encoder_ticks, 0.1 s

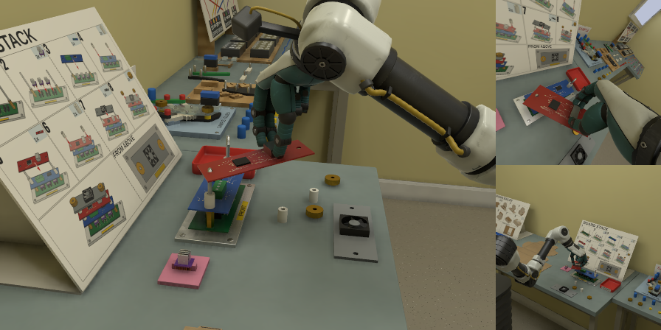R joints 42 -7 84 -42 -102 57, 575 -276 126, 4 1 -100, 36 -93 1, 26, tips 16 25 125, 23 66 125, 6 66 125, -10 43 56, -22 42 51. Torso joints 290. Base. Camera 613 376 372, -1 -92 -40, -100 -1 3
2530,1967,3003,1575,889,2695,26,16,25,125,23,66,125,6,66,125,-10,43,56,-22,42,51,290,0,0,2048

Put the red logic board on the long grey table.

2534,1968,3007,1574,882,2690,11,15,36,122,23,61,124,6,60,123,-10,42,56,-21,41,51,290,0,0,2048
